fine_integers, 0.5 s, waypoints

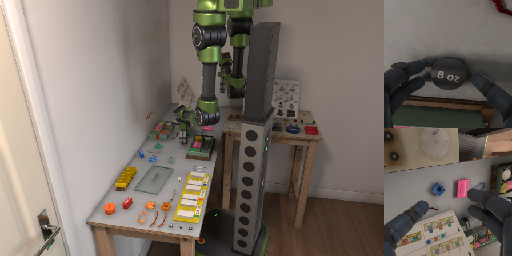R 254 -473 251, -9 33 -94, -24 91 35, 48, tips 0 -33 145, 12 32 146, -12 32 147. L 359 -58 21, -1 0 -100, 26 -96 0, 58, tips 0 38 145, 12 -37 146, -12 -37 146. Base. Camera -421 1431 893, 40 -81 -42, -90 -43 -1
25376,-47335,25075,3971,-30245,-5398,4814,0,-3311,14527,1152,3191,14630,-1151,3236,14665,35907,-5842,2059,31133,4162,-94,5797,0,3825,14504,1151,-3681,14619,-1152,-3683,14620,0,0,0

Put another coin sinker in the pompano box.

25362,-47321,25083,3971,-30243,-5392,4843,0,-3336,14530,1152,3216,14632,-1152,3240,14657,35826,-5829,1711,31115,4160,-59,4912,0,3325,14504,1151,-3181,14619,-1152,-3183,14620,5,-10,-1
